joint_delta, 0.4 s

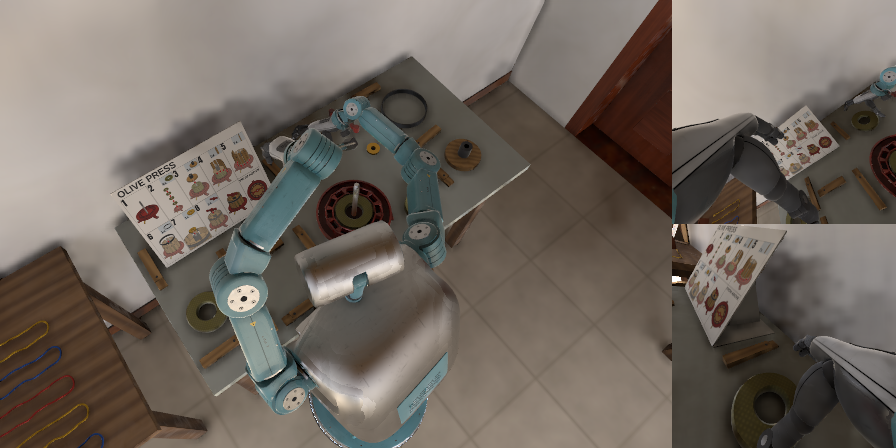R joints 75 51 -45 64 98 -69 -16, 648 -345 811, -15 39 -91, 92 38 2, 96, tips 15 -36 107, 21 129 107, 4 130 108. L joints 165 -6 -75 59 103 -111 69, 405 -63 1262, 0 0 -100, -100 0 0, 96, tips 15 12 123, 21 -106 124, 4 -106 125. Torso joints 149. Base. Camera -36 246 2107, 30 -31 -90, -70 -71 1

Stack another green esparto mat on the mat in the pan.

R463486507478504531462500t500500500i500500500m500500500
